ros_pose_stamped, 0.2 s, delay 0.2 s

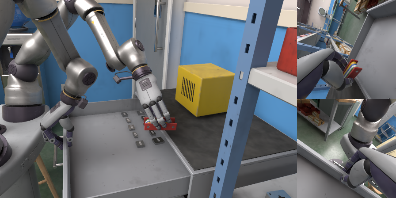R 245 -99 69, 15 4 -99, -95 -26 -16, 7, tips 17 31 137, 23 54 137, 5 55 136, -12 54 134. L 561 -93 156, 46 1 -89, -5 100 -1, 31, tips 16 -29 137, 25 -75 138, 6 -77 138, -14 -71 134. Camera 466 -740 525, 8 91 -41, 100 -7 4
right_pose: {position: {x: 0.2451, y: -0.0989, z: 0.0691}, orientation: {x: -0.792, y: 0.606, z: -0.049, w: 0.063}}
right_gripper: {position: 0.0072}
right_thumb: {thumb_x: 0.0166, thumb_y: 0.0311, thumb_z: 0.1374}
right_index: {index_x: 0.0227, index_y: 0.0544, index_z: 0.1372}
right_middle: {middle_x: 0.0055, middle_y: 0.0552, middle_z: 0.1359}
right_ring: {ring_x: -0.0120, ring_y: 0.0540, ring_z: 0.1339}
left_pose: {position: {x: 0.5605, y: -0.0928, z: 0.1559}, orientation: {x: -0.024, y: 0.971, z: -0.002, w: 0.238}}
left_gripper: {position: 0.0307}
left_thumb: {thumb_x: 0.0165, thumb_y: -0.0292, thumb_z: 0.1365}
left_index: {index_x: 0.0246, index_y: -0.0754, index_z: 0.1380}
left_middle: {middle_x: 0.0055, middle_y: -0.0773, middle_z: 0.1378}
left_ring: {ring_x: -0.0136, ring_y: -0.0709, ring_z: 0.1338}

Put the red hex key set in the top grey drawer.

right_pose: {position: {x: 0.2447, y: -0.0989, z: 0.0689}, orientation: {x: -0.790, y: 0.607, z: -0.049, w: 0.063}}
right_gripper: {position: 0.0004}
right_thumb: {thumb_x: 0.0206, thumb_y: 0.0683, thumb_z: 0.1227}
right_index: {index_x: 0.0217, index_y: 0.0364, index_z: 0.1281}
right_middle: {middle_x: 0.0055, middle_y: 0.0517, middle_z: 0.1338}
right_ring: {ring_x: -0.0110, ring_y: 0.0461, ring_z: 0.1299}
left_pose: {position: {x: 0.5029, y: -0.0979, z: 0.1132}, orientation: {x: 0.105, y: 0.965, z: -0.057, w: 0.233}}
left_gripper: {position: 0.0158}
left_thumb: {thumb_x: 0.0187, thumb_y: -0.0525, thumb_z: 0.1295}
left_index: {index_x: 0.0237, index_y: -0.0586, index_z: 0.1331}
left_middle: {middle_x: 0.0055, middle_y: -0.0697, middle_z: 0.1355}
left_ring: {ring_x: -0.0137, ring_y: -0.0706, ring_z: 0.1338}
